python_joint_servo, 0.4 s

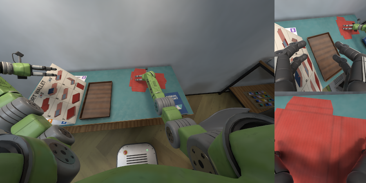R joints -5 30 23 31 9 -49 109, 786 -149 11, 67 1 -75, 1 -100 0, 126, tips 18 -101 127, 18 102 129, -18 103 128, -18 -102 129. L joints 49 45 47 20 105 -140 96, 590 508 327, 51 -53 -68, -41 -84 34, 66, tips 18 41 147, 18 -41 147, -18 -40 147, -18 40 146. Torso joints 683. Base. Head -5 55. Camera 106 -4 739, 57 -5 -82, -9 -100 0
right.servo_j([-0.084, 0.521, 0.398, 0.541, 0.154, -0.852, 1.901])
right.gripper.move(0.126)
right.move_thumb(0.018, -0.101, 0.127)
right.move_index(0.018, 0.102, 0.129)
right.move_middle(-0.018, 0.103, 0.128)
right.move_ring(-0.018, -0.102, 0.129)
left.servo_j([0.863, 0.791, 0.828, 0.350, 1.825, -2.441, 1.667])
left.gripper.move(0.066)
left.move_thumb(0.018, 0.041, 0.147)
left.move_index(0.018, -0.041, 0.147)
left.move_middle(-0.018, -0.040, 0.147)
left.move_ring(-0.018, 0.040, 0.146)
torso.move(0.683)
base.move(0.000, 0.000, 0.000)
head.move(-0.088, 0.959)

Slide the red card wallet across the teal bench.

right.servo_j([-0.154, 0.314, 0.545, 0.670, 0.183, -0.971, 1.947])
right.move_middle(-0.018, 0.102, 0.129)
left.servo_j([0.746, 0.664, 0.955, 0.381, 1.918, -2.676, 1.686])
left.move_middle(-0.018, -0.041, 0.147)
left.move_ring(-0.018, 0.041, 0.146)
torso.move(0.685)
head.move(-0.090, 0.959)
